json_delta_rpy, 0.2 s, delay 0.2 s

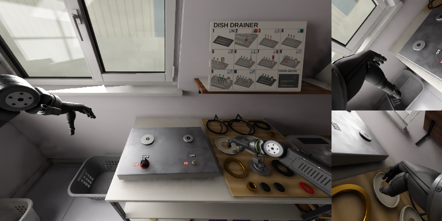R 603 -246 856, 18 15 -97, 73 64 24, 18, tips 12 24 105, 20 55 105, 5 55 105, -9 34 56, -18 33 50. L 387 417 1086, 0 0 -100, -100 0 0, 81, tips 13 10 103, 18 -89 104, 3 -90 105, -11 -90 102, -24 -88 86. Base. Camera 139 21 1375, 80 19 -56, 23 -97 0

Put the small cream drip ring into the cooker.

{"right": {"position": {"x": 2.6, "y": -5.7, "z": -8.1}, "rotation": {"roll": 0.1, "pitch": -0.3, "yaw": -0.6}}}
